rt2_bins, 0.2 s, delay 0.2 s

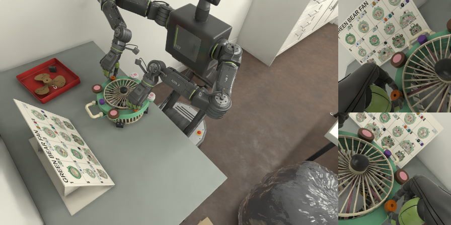R 445 -178 133, -2 -1 -100, 100 9 -2, 8, tips 13 31 124, 15 64 125, 6 44 68, -10 40 60, -21 40 54. L 490 46 137, 0 0 -100, -100 5 0, 7, tips 17 -32 124, 15 -64 125, 7 -43 65, -9 -40 58, -21 -41 53. Base. Camera 921 536 962, -50 -35 -79, -68 72 12

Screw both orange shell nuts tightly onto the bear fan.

0 128 128 128 128 127 64 255 127 126 128 128 130 129 128 128 128 128 128 128 128 128 128 128 128 128 129 127 64 255 128 129 129 128 126 129 128 128 128 127 127 127 128 127 127 128 128 128
